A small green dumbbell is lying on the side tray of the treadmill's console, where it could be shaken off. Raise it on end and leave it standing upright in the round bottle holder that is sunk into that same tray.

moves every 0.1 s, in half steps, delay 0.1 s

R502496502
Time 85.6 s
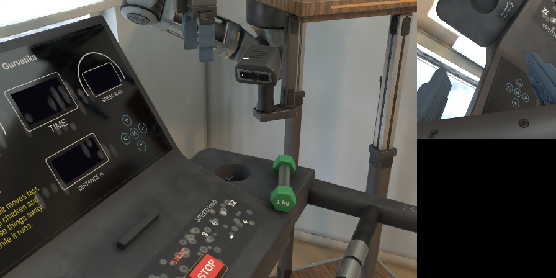C525 R492569501500600500531500405094e458552572

R506500499500506502500
R514508493500514502500
R522516486499524504500
R529522482499532506500
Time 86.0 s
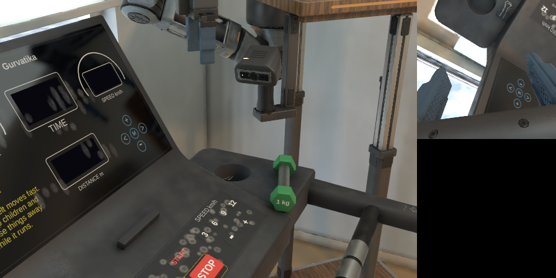C525 R494570500499600500525500403094e458552572

R533526481499538506500
R534526479499540506500
R534526479499540506500
R534526479499538506500e516490473
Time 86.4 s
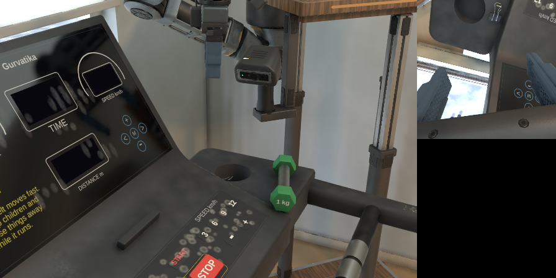C525 R500576495494600500497500400094e461548569

R534526479501538506500e511510460
R534526479501538506500e512512456
R536526479501540504500
R533526481501540504500e520496466
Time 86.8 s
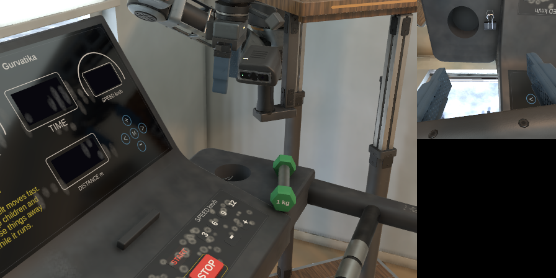C525 R507582490491600503470500405094e464548561

R535526481503538507500e517514455
R535526481503538507500e517518453
R533526481503540505500
R533526481503540505500
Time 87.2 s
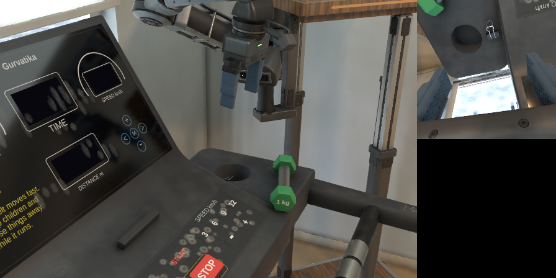C525 R513589485488599508444500417094e468550553

R533528481503538505500
R535530483503538505500
R532530485503540503500
R534528485503538503470
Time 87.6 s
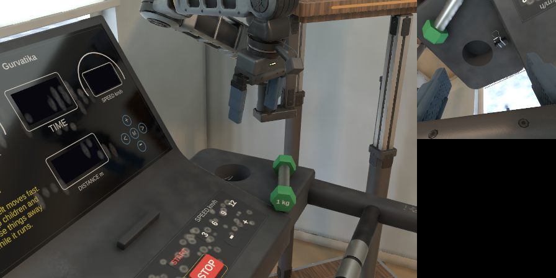C525 R520595481488598514423500436094e474549545

R533530483505538503500
R533530483505538503500
R530534484505540503500
R530534486503540503500
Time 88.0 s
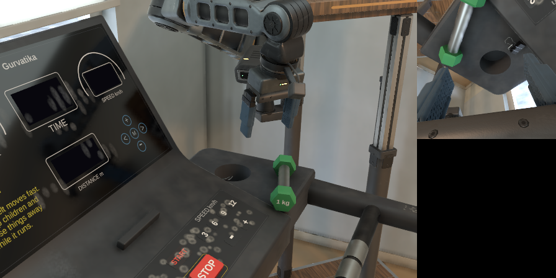C525 R526602477491597521408500460083e479550538

R532534487504538501500
R530534486506538501500
R529536488506538501500
R527538490506540501500
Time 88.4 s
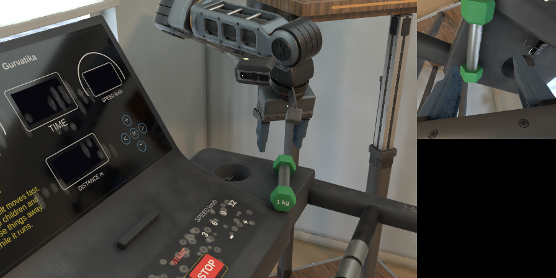C525 R532610474497596527401500488064e483553532

R523534491504536501500
R518528492504528499500
R513520495502520498500
R511512498500514500500
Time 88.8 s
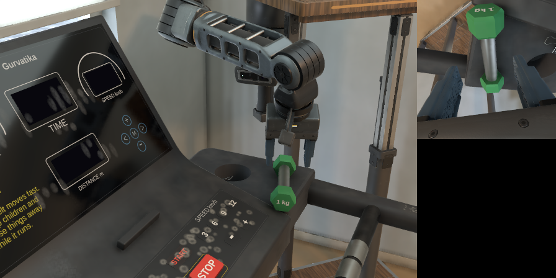C525 R536618471504595530401500511064e485557528

R506504501500508500500
R503500503500504500500
hold
hold
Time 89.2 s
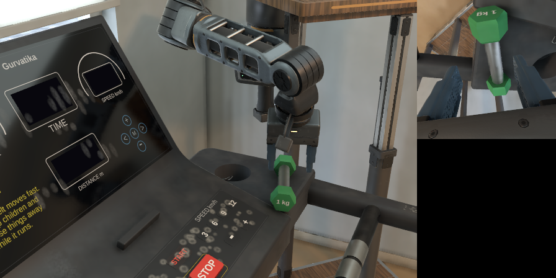C525 R537619471505595530401500517064e485558527

R502496502
hold
hold
R503494505
R503492505
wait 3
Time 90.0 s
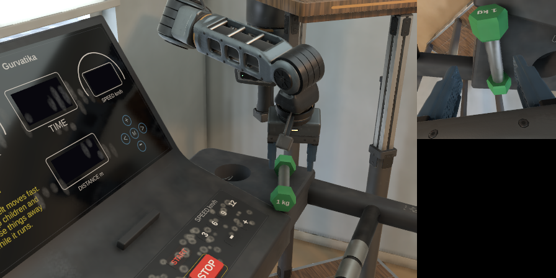C525 R538619471505595530401500517064e485558528

R498514516508500500500
R497534532517500498500
R496552546526500496500
R497558551530500495500
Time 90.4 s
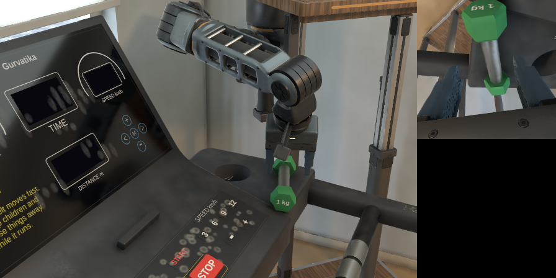C525 R537624475506592538401500517064e484560527

R500552543521500497500
R503538530509500498478
R501524521
R501516513500500500500
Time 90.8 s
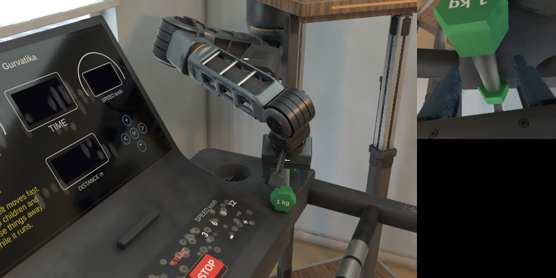C525 R537634482509587549401500517064e482568526

R502506509
hold
R502496502
R502496500500500500460
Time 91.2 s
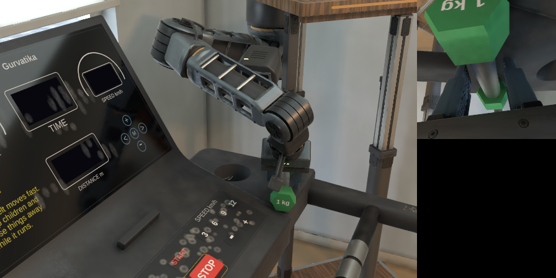C525 R537636483508587549401500517042e481569526

R502496502500500500460
R502496502500500500467
hold
hold
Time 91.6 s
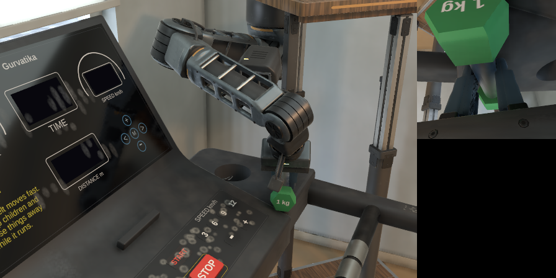C525 R537636483509587549401500517025e481569526

hold
R502484502
R501468504
R499448504496494501500
R497438503489486502500
R493436503483478502500
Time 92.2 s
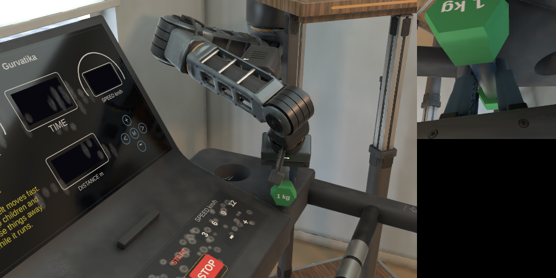C525 R537632483508587548401500516025e481566527

R489448504479474501500
R483460504478472499500
R480470506476470499500
R476472507476470497500e460504538
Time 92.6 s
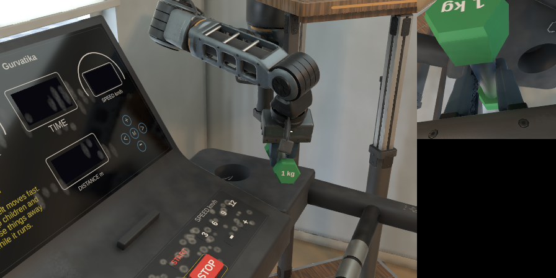C525 R534623484499593536400500497025e479559532

R473474508476470497500e455520537
R467476509477472495500e452516547
R467474511477472493500e455504555
R466474513478472491500e454506559
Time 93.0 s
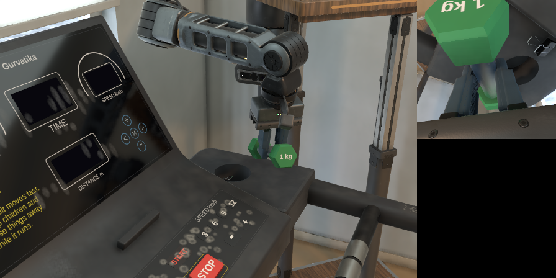C525 R528619485495598517403500475025e471560541

R466476513478470491500e453512563
R464478512478470491500e455518563
R464478512478470489500e452530567
R468476513478472487500e454536565
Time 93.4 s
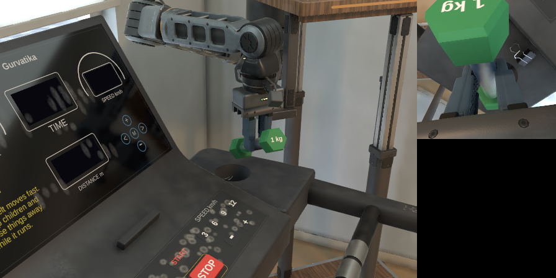C525 R521616487500600500411500455025e461563554

R470478514479472485500e459542562
R474478515481470483500e461548561
R476480515481470483500e464556557
R478480515482470481500e469558554
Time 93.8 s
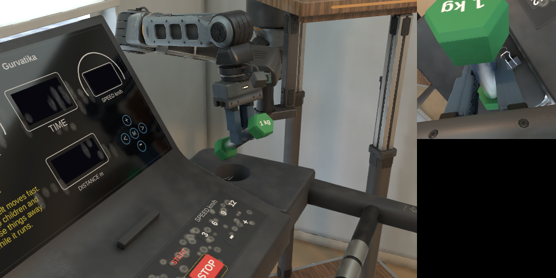C525 R514613490512598486423500436025e452572567

R480482516482472481500e474560550
R486484517484472480500e477564546
R489484520486470480500e483564537
R491484522486470478500e488566532
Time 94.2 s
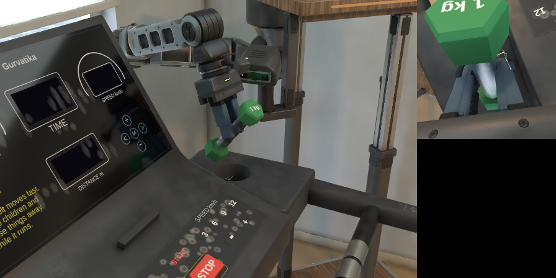C525 R510611492529593477438500421025e446585577

R492486525487474476500e490568533
R496486528484480472500e493576537
R500484529483488467500e496584546
R505492530483494465500e502594546
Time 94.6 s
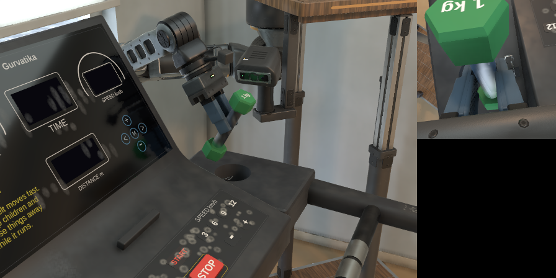C525 R508609497548584475454500411025e444599584

R510498527483498465500e508600545
R515508524484500463500e516606545
R516516518484500463500e523606542
R516516512486500470500
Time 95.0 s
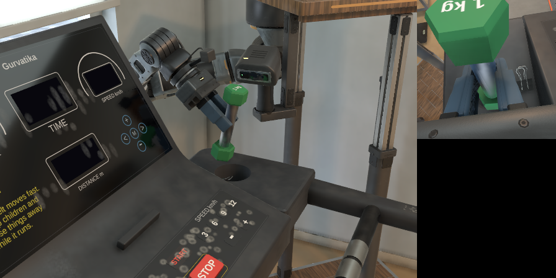C525 R510610502568565467456500410025e446620594

R513514507490500479500
R509504504494500488500
hold
hold
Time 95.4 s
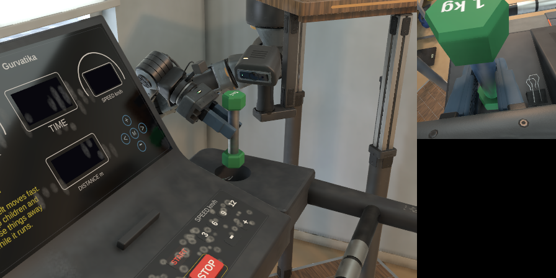C525 R512614504578551462456500410025e451635598

R500494502
R500496502
R501510504
R501528504
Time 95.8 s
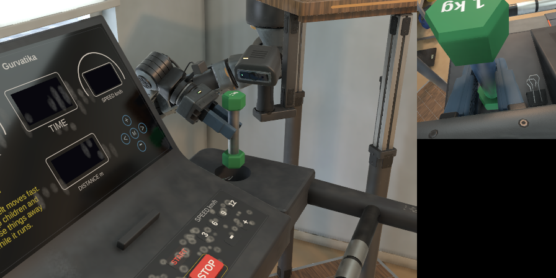C525 R512615504578551462456500410025e451635598

R502548502498500500500
R502560502
R502558502
R502548502
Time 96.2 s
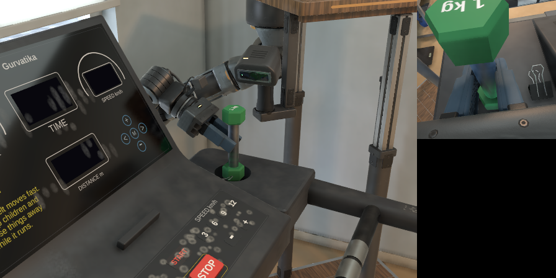C525 R512625504577551462456499410025e454643601

R502534502
R500524502
R500516502
R502510502
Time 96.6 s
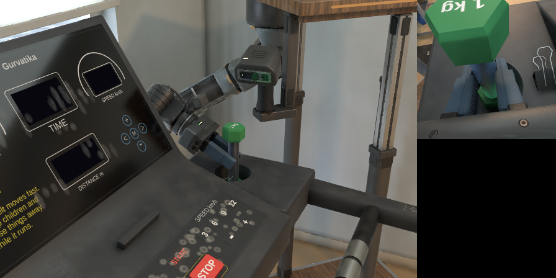C525 R512634504577551462456499410025e458649604

R502502502
hold
hold
R502494502
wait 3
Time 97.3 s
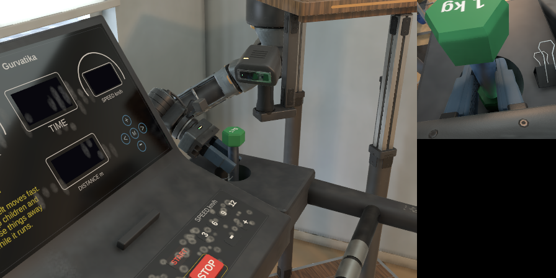C525 R512636504577551462456499410025e458650604

hold
hold
hold
hold
R502496502500500500515
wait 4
R502498500
R500496502500500500540
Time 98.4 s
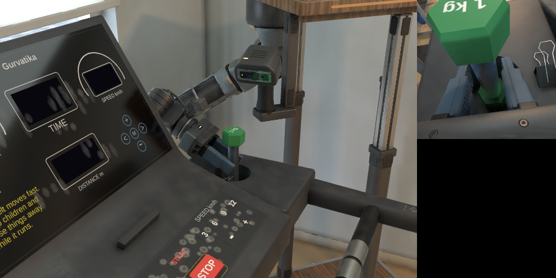C525 R512636504577551462456499410040e458650604

R490490508500500500540
R476478513500498502540
R461462520500498502537
R449446525500500500500
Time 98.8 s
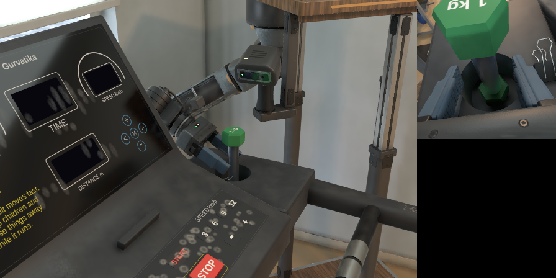C525 R509635506577551462457499410067e458649605

R446430529
R451424526
R463434520
R476452513
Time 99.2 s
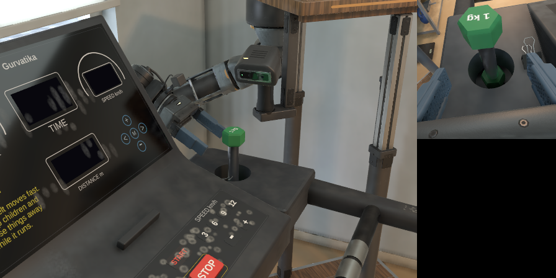C525 R499622511577551462457499410094e453640608

R490474506
R500488502
hold
hold
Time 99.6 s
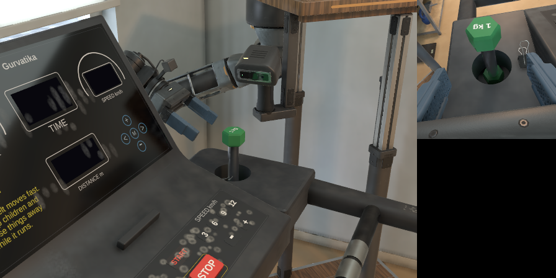C525 R495615512577551462457499410094e451636609

hold
hold
R502498500
R502500498
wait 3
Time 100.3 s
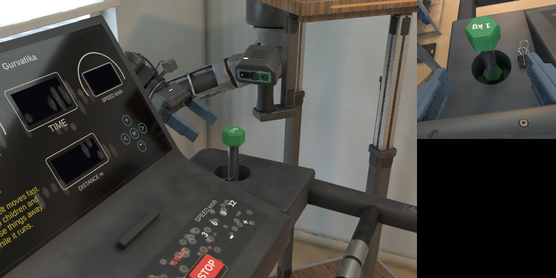C525 R495616512577551462457499410094e451636609

hold
hold
hold
hold
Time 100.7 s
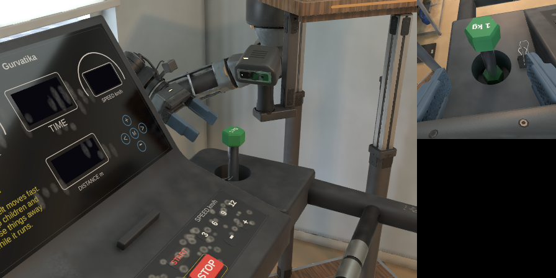C525 R495616512577551462457499410094e451636609

hold
hold
hold
hold
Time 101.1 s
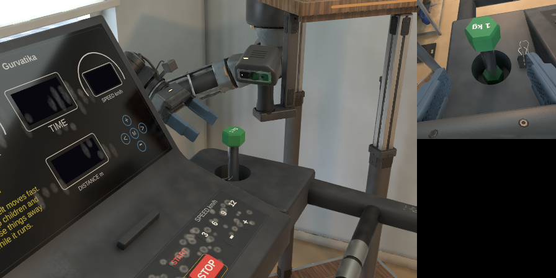C525 R495616512577551462457499410094e451636609

done
